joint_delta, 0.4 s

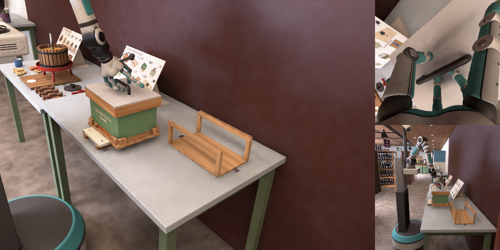R joints 39 36 127 109 20 34, 492 -245 243, 50 1 -87, -87 -2 -50, 36, tips 0 -28 146, 110 -35 132, 15 19 145, -16 21 143, -110 -36 132. Torso joints 886. Base. Camera -156 -1376 718, 61 65 -46, 75 -66 6

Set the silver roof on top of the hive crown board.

R508471521469499525516t500497500i503499497m507513503r493512504l497499497 B500500500
